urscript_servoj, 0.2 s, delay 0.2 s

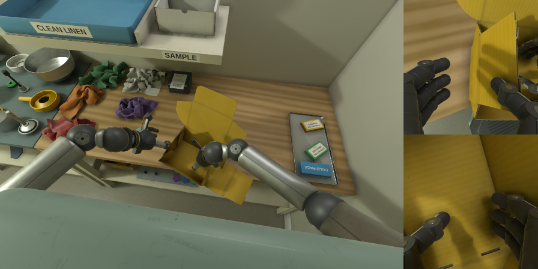R joints 26 14 -62 85 -42 -58 139, 458 60 25, 28 23 -93, 81 -58 10, 54, tips 0 -37 145, 23 35 147, 0 35 147, -23 36 146. L joints -8 48 -13 121 -48 -39 159, 464 233 152, 51 -29 -81, -40 -91 8, 53, tips 0 36 145, 23 -35 147, 0 -34 147, -23 -35 146. Torso joints 902. Base. Head 8 59. Camera 116 12 813, 51 7 -86, 15 -99 0
servoj([0.4553, 0.2385, -1.0819, 1.4819, -0.7260, -1.0101, 2.4230]) # right
rq_move(146) # right
set_thumb([0.000, -0.037, 0.145]) # right
set_index([0.023, 0.035, 0.147]) # right
set_middle([0.000, 0.035, 0.147]) # right
set_ring([-0.023, 0.036, 0.146]) # right
servoj([-0.1420, 0.8393, -0.2256, 2.1059, -0.8381, -0.6754, 2.7803]) # left
rq_move(149) # left
set_thumb([0.000, 0.036, 0.145]) # left
set_index([0.023, -0.035, 0.147]) # left
set_middle([0.000, -0.034, 0.147]) # left
set_ring([-0.023, -0.035, 0.146]) # left
set_torso([0.902])
set_base([0.000, 0.000, 0.0000])
set_head([0.1469, 1.0277])

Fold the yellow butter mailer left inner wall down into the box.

servoj([0.4598, 0.2449, -1.1038, 1.4507, -0.6934, -0.9700, 2.3961]) # right
set_thumb([0.000, -0.036, 0.145]) # right
set_ring([-0.023, 0.038, 0.149]) # right
servoj([-0.2164, 0.7642, -0.2939, 2.1288, -0.5827, -0.7955, 2.5489]) # left
rq_move(146) # left
set_thumb([0.000, 0.037, 0.145]) # left
set_middle([0.000, -0.035, 0.147]) # left
set_torso([0.901])
set_base([0.000, 0.000, -0.0002])
